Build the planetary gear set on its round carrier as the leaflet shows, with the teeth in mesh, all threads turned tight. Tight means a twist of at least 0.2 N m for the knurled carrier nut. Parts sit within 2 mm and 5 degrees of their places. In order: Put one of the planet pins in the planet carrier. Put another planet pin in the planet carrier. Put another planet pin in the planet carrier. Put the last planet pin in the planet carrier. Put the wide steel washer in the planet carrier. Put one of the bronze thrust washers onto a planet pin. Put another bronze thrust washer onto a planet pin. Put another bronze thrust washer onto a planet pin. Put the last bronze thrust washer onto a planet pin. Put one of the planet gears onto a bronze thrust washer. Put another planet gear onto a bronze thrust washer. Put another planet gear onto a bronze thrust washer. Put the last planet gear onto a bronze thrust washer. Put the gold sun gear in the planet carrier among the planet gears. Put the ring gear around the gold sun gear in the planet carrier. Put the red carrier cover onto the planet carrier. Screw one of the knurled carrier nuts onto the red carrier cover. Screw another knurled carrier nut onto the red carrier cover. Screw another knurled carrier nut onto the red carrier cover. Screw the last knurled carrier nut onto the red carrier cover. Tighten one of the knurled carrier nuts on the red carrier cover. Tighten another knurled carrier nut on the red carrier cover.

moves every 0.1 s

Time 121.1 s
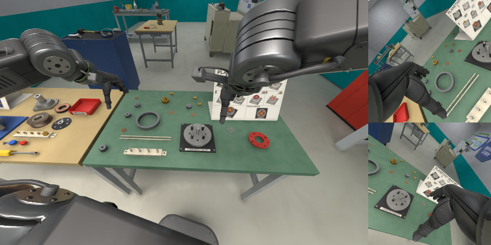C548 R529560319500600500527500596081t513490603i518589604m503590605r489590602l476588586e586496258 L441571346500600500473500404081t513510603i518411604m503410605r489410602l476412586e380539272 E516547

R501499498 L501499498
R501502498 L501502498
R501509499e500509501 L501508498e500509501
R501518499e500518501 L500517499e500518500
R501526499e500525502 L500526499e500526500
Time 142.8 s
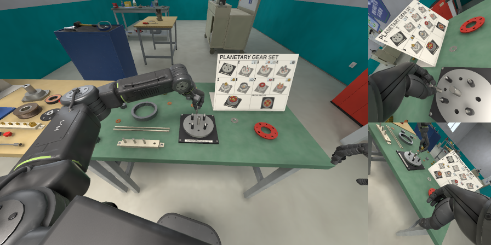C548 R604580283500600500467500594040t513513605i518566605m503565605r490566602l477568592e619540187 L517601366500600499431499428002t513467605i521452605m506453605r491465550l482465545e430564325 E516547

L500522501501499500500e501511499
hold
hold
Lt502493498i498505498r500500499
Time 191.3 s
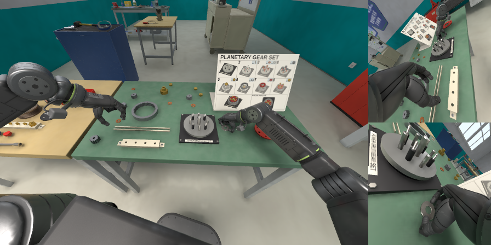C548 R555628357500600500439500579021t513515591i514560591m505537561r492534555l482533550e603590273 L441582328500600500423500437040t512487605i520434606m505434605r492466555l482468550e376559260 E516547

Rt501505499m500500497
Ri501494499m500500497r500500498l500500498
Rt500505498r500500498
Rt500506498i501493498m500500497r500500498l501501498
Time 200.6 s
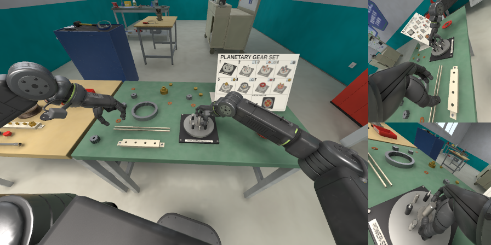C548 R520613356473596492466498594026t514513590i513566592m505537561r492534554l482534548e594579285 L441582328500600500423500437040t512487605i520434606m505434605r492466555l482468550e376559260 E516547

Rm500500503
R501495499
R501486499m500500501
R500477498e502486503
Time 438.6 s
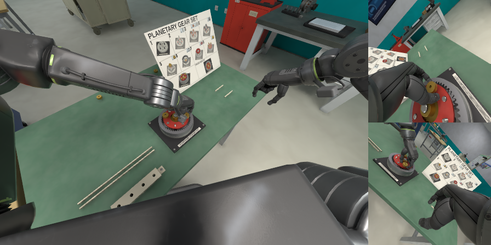C558 R568581327500600500426500567025t512513605i512566606m505536562r491533555l482533550e628563256 L504605326499600499439499421017t513481605i513441605m506463557r492466551l482465545e422527295 E487557

L500498500501442500500m500500504l500501502e530506512
L500499500501440500500t500496500i500503500m499501505r500500504l501502504e544497511
L500499499501440500500i500504500e553488508
L499499499501445501500t500496500i500504500
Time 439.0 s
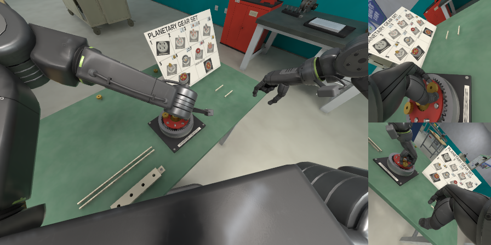C558 R568580327500600500426500567025t512513605i512566606m505536562r491533555l482533550e628563256 L504605327501600499506499400013t513479605i513443605m505464562r492466555l482467549e434527298 E487557

L499499498501463501500t500501500i500505500e532502506
L499499498500481501500t501496499i500503499
L498499498500494501500t502490498i501508498m500500498r500500498l500499499
L498500498t501488498i501510497m500500497l500500498
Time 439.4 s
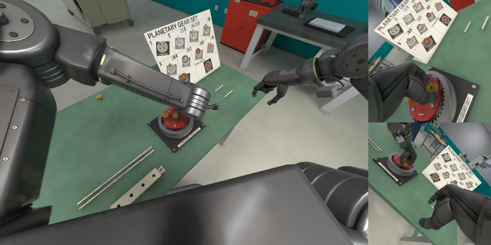C558 R568581326500600500426500567025t512513605i512566606m505536562r491533555l482533550e628563256 L503605327500600500530500405012t513478604i513444605m505464562r492466555l482467549e442528300 E487557

Lt500493499i500506499r500500497
L499500498500504500500t499492498i500508498m500500497l501500498e500496498
L499500499500522500500t500491497i501510497r500500498l501500498e490488494
L499500499500541500500t500489497i501512496m500500497r500500498
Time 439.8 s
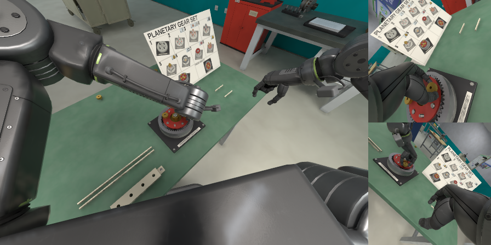C558 R568581326499600500426499567025t512513605i512566606m505536562r491533555l482533550e627563256 L504605327500600500516500401011t513478604i513445605m505464558r492466552l483467547e441526299 E487557

L498499499500554500500t500488497i502513496r500500498l500500498
L498499498500558500500t500486496i502513496m500500497r500500498l500500498
L498499498500560500500r499500498
L499499498500559500500t499486496i502514496m500500498r499500498l500499498
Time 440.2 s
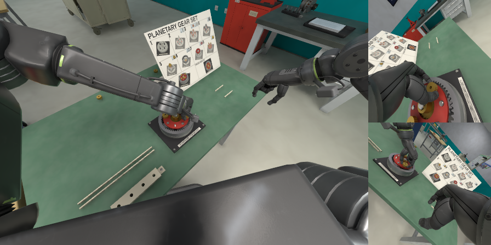C558 R568581327499600500426499567025t512513605i512566606m505536562r491533555l482533550e628563256 L504605327499600499449499414010t514477604i513445605m505464555r492467550l483467545e427526296 E487557

L499499499500554499500m500500498r500499498
L499499499500548499500e492493494
L499499500500544498500e485518501
L500498500501545498500t500488497m500499499r500499499l500499499e474552507
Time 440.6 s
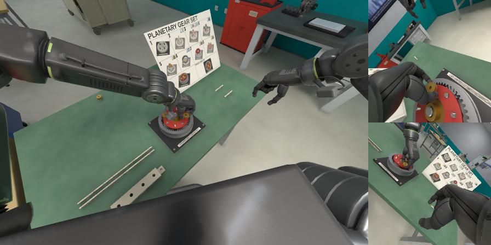C558 R568581327499600500426499567025t512513605i512566606m505536562r491533555l482533550e628563257 L504605327498600500410498456010t513477604i513445605m505464554r492466548l482466543e422525294 E487557

L499499500500547498500
L498499500500551499500
L499499500499555499500t499486496r499499499
L500499499499559499500
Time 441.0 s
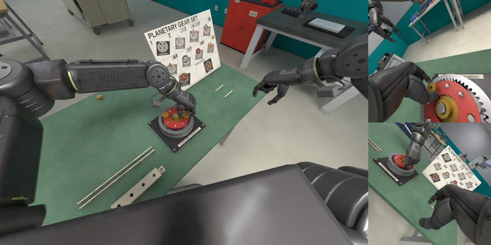C558 R568580327500600500426499567025t512513605i512566606m505536562r491533555l482533550e628563257 L504605327498600500401498517011t514477604i513445605m505463553r492465547l482465543e417547297 E487557

Re500501501 L500499499499559498500e534526515
L500499499499544498500
Lt498488497i501512496
L500499499500493500500t499495499i500505499
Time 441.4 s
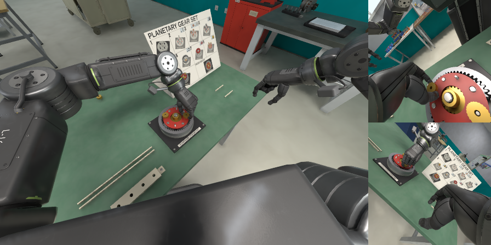C558 R568580326500600500426499567025t512513605i512566606m505536562r491533555l482533550e628563256 L504605326500600500419500559011t514478604i513445605m505463553r491464547l482465543e426553301 E487557

L500499499501467500500t501500500i500499500e478488492
L500499500501449500500t500501500i500498500e470474487
L499499500500443499500t500501500i500498500
L499499499500445498500t500502500i500498500
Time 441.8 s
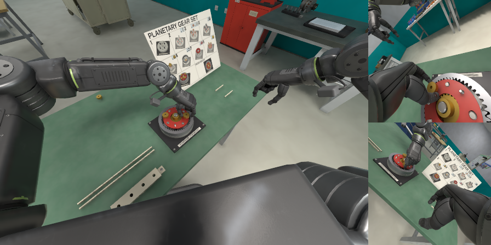C558 R568580326500600500426500567025t512513605i512566606m505536562r491533555l482533550e628563256 L504605327498600500400498504015t514480605i513443605m505463553r491464547l482465542e418546298 E487557

L500498498500450498500e502441488
L500498498501454499500e520433489
L499499498500457500500i500499500m500501503r500500502l500500502e521451492
L499499497500458500500m500500505r500501503l500501503e509484498
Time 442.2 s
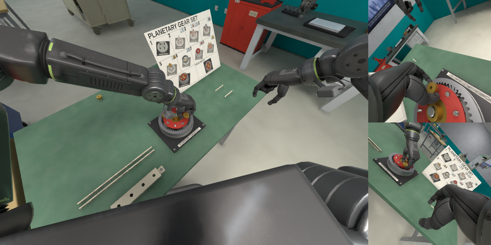C558 R568580327499600500426499567025t512513605i512566606m505536562r491533555l482533550e628563257 L504605327498600500413498451016t514481605i513441605m505463554r491464548l482465543e421526294 E487557

L499499499500456499500t499500500m500500506r500501506l501502505
L499498501501449499500m500500505r500501505l500501503
L499498501501444499500m500500502r500500503
L500498500502441499500m500500502r500500502l500500501e532505512
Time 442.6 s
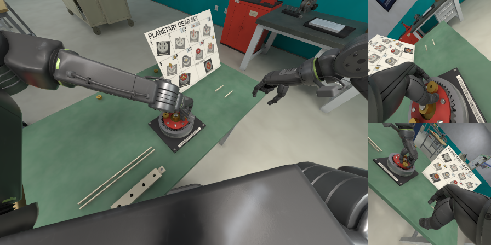C558 R568581326500600500426500567025t512513605i512566606m505536562r491533555l482533550e628563256 L504605327500600498457498410017t513481605i513441605m505463559r491466553l482467547e424529296 E488557

L500499500502441500500t500495500i500504500m500500503r500501503l501501503e545496511
L500499499501440501500t500494500i500505500r500501502e554489508
L499499499501448501500
L499499498501466501500t501500500i500503500e529503505
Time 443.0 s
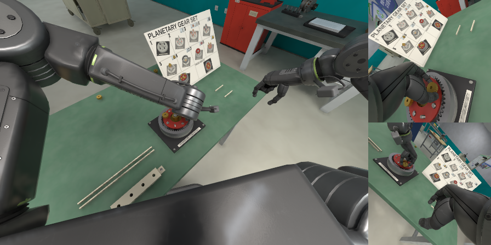C558 R568581327500600500426499567025t512513605i512566606m505536562r491533555l482533550e628563257 L503605327501600500523500403013t512479605i513443606m505463562r491466555l482468550e439527299 E487557

Lt501494498i500506498
Lt502488497i501511497m500500498r500500498l500499498
Lt502483495i502515495m500500497l501500498
Lr500500497
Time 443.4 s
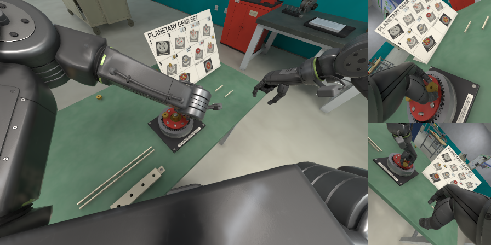C558 R568580326500600500426500567025t512513605i512566606m505536562r491533555l482533550e628563257 L504605327500600500530500405011t513477604i513445605m505463560r492466554l483467548e442528300 E487557

L499500499500507500500m500500497l501500498e499492497
L499500499499526500500t501485496i502515495m500500497r500500498l500500498e486488494
L499499499499544500500r500500498l500500498
L499499499500555500500
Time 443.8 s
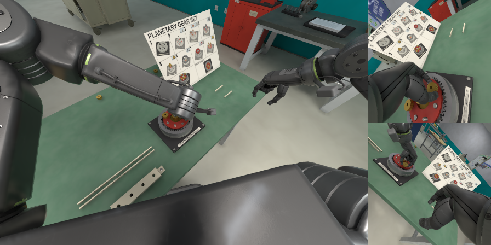C558 R568581327499600500426499567025t512513605i512566606m505536562r491533555l482533550e628563257 L503605327500600499497499400011t513477604i513445605m505463557r492467551l482467546e437525298 E487557

L499499499500558499500m500500497r500500498l500500498
L500500498500559499500
L500500498500558499500
L499500498500553499500m500499498r500499498l500499499
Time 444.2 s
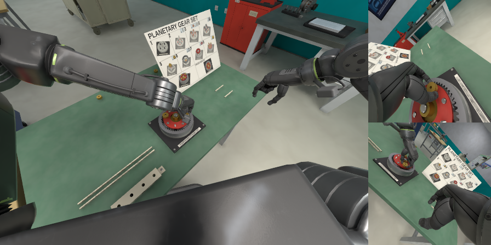C558 R568581326500600500426499567025t512513605i512566606m505536562r491533555l482533550e628563256 L504605326499600499433498426010t512477604i513445605m505463554r492467550l482467544e424526295 E487557

L499499499500547499500e494495495
L500498500501544499500e483524502
L500498500501544498500e474558508
L499499499500547498500
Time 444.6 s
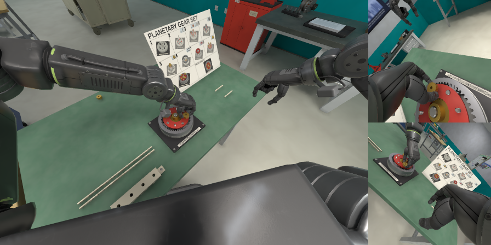C558 R568580327500600500426499567025t512513605i512566606m505536562r491533555l482533550e628563257 L504605327499600501404499472011t513478605i513445605m505462553r492466548l482466544e418531295 E487557

L499500499499552499500t500484495i502514496r500499499l500499499
L500500498499556499500
L500499498499559499500e526539514
Re500498501 L500499498499556499500e535521514
